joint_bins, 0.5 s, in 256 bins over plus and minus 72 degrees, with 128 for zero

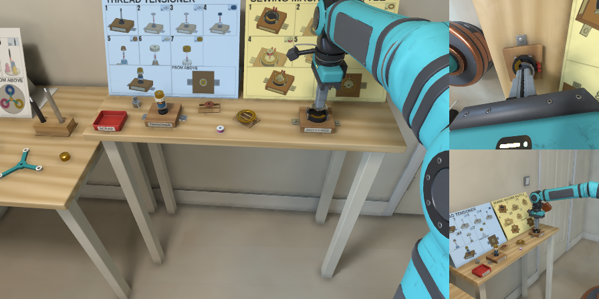R joints 4 3 100 0 77 89, 685 -39 71, 0 0 -100, 100 -4 0, 4. Camera 6 223 580, 72 0 -70, -5 -100 -5

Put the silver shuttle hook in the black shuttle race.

128 128 130 128 126 128 0
